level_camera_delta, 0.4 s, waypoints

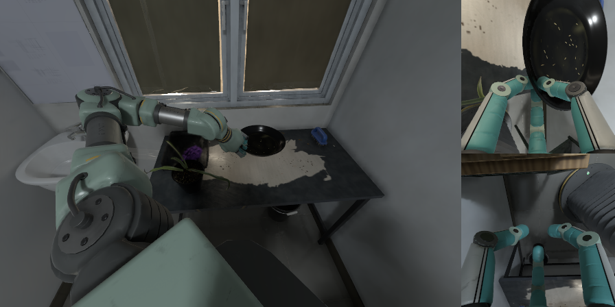R 480 415 -173, 0 100 -1, -88 1 47, 32, tips 0 -24 147, 21 12 147, -21 12 146. L 52 455 513, 48 78 41, 60 -63 50, 0, tips 0 7 145, 7 -6 146, -6 -6 145. Base. Head 46 43. Camera 719, 0 68 73, 100 0 0

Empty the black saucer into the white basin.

R501501500500500500499t500500500i500500500m500500500 L499491496500507500504t500480487i493515492m507515492 B500500500 E499500
